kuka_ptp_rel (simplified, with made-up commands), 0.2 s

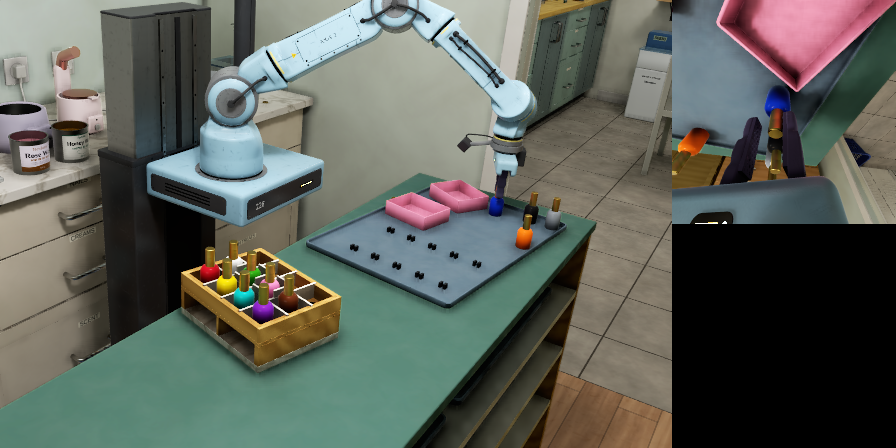R joints -37 53 -20 78 3 62 -30, 615 266 949, 0 0 -100, -42 91 0, 26. Torso joints 580. Base. Camera 1105 -1252 1524, -47 78 -41, 84 54 7

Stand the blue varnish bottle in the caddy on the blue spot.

GRIP(0.9)
